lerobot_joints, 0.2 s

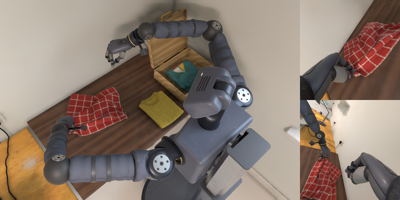R joints 111 26 -91 91 100 -46 11, 563 60 372, 14 22 -96, 50 82 26, 0, tips 13 44 121, 23 50 126, 3 51 126, -13 51 122, -27 53 109. L joints -66 122 32 93 -56 14 155, 570 346 58, 4 -3 -100, -86 52 -5, 0, tips 14 -41 124, 22 -51 126, 5 -49 126, -13 -47 122, -27 -49 109. Torso joints 635. Base. Camera -152 487 1266, 41 -39 -82, -65 -76 4
{"right_j1.pos": 111.2, "right_j2.pos": 25.7, "right_j3.pos": -91.1, "right_j4.pos": 91.0, "right_j5.pos": 100.2, "right_j6.pos": -46.1, "right_j7.pos": 11.1, "right_grip.pos": 0, "right_thumb_x.pos": 12.6, "right_thumb_y.pos": 44.4, "right_thumb_z.pos": 121.3, "right_index_x.pos": 22.7, "right_index_y.pos": 49.9, "right_index_z.pos": 125.6, "right_middle_x.pos": 3.1, "right_middle_y.pos": 50.7, "right_middle_z.pos": 125.8, "right_ring_x.pos": -12.6, "right_ring_y.pos": 50.8, "right_ring_z.pos": 122.0, "right_little_x.pos": -27.3, "right_little_y.pos": 53.1, "right_little_z.pos": 109.2, "left_j1.pos": -66.4, "left_j2.pos": 121.7, "left_j3.pos": 31.9, "left_j4.pos": 92.7, "left_j5.pos": -56.5, "left_j6.pos": 14.0, "left_j7.pos": 154.6, "left_grip.pos": 0, "left_thumb_x.pos": 14.1, "left_thumb_y.pos": -40.7, "left_thumb_z.pos": 124.2, "left_index_x.pos": 21.8, "left_index_y.pos": -50.6, "left_index_z.pos": 125.8, "left_middle_x.pos": 4.5, "left_middle_y.pos": -48.5, "left_middle_z.pos": 126.1, "left_ring_x.pos": -12.8, "left_ring_y.pos": -47.3, "left_ring_z.pos": 121.8, "left_little_x.pos": -27.1, "left_little_y.pos": -49.0, "left_little_z.pos": 109.4, "t1.pos": 634.5, "forward.pos": 0.0, "left.pos": 0.0, "turn_left.pos": 0.0}

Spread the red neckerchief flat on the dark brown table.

{"right_j1.pos": 111.2, "right_j2.pos": 25.7, "right_j3.pos": -91.1, "right_j4.pos": 91.0, "right_j5.pos": 100.2, "right_j6.pos": -46.0, "right_j7.pos": 11.1, "right_grip.pos": 0, "right_thumb_x.pos": 13.4, "right_thumb_y.pos": 45.1, "right_thumb_z.pos": 121.2, "right_index_x.pos": 23.6, "right_index_y.pos": 50.7, "right_index_z.pos": 125.8, "right_middle_x.pos": 3.4, "right_middle_y.pos": 49.0, "right_middle_z.pos": 124.9, "right_ring_x.pos": -12.6, "right_ring_y.pos": 50.8, "right_ring_z.pos": 122.0, "right_little_x.pos": -27.2, "right_little_y.pos": 53.2, "right_little_z.pos": 109.1, "left_j1.pos": -66.9, "left_j2.pos": 122.1, "left_j3.pos": 31.0, "left_j4.pos": 92.4, "left_j5.pos": -53.3, "left_j6.pos": 12.9, "left_j7.pos": 151.4, "left_grip.pos": 0, "left_thumb_x.pos": 20.4, "left_thumb_y.pos": -78.8, "left_thumb_z.pos": 102.2, "left_index_x.pos": 17.9, "left_index_y.pos": -27.0, "left_index_z.pos": 113.4, "left_middle_x.pos": 5.1, "left_middle_y.pos": -36.2, "left_middle_z.pos": 119.0, "left_ring_x.pos": -12.8, "left_ring_y.pos": -47.2, "left_ring_z.pos": 121.8, "left_little_x.pos": -27.1, "left_little_y.pos": -49.7, "left_little_z.pos": 109.3, "t1.pos": 635.1, "forward.pos": 0.0, "left.pos": 0.0, "turn_left.pos": 0.0}
